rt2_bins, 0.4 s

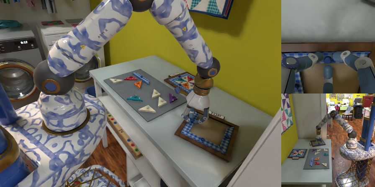R 401 -362 31, 4 1 -100, 85 -52 3, 21, tips 0 -19 146, 16 9 147, -16 9 147. Base. Camera -168 -445 520, 70 43 -57, 55 -83 4

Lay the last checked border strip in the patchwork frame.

0 132 137 153 125 126 128 216 128 129 128 128 128 128 128 128 128 128 128 128
